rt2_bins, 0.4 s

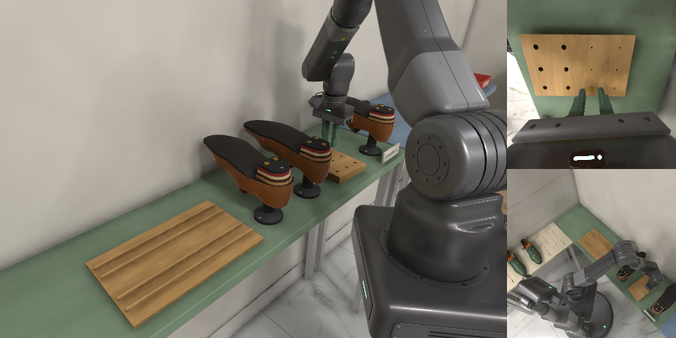R 188 -518 55, 0 0 -100, 78 -62 0, 22. Camera 305 464 519, 10 -86 -50, -99 -12 0

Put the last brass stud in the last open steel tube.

0 128 128 115 128 128 128 203
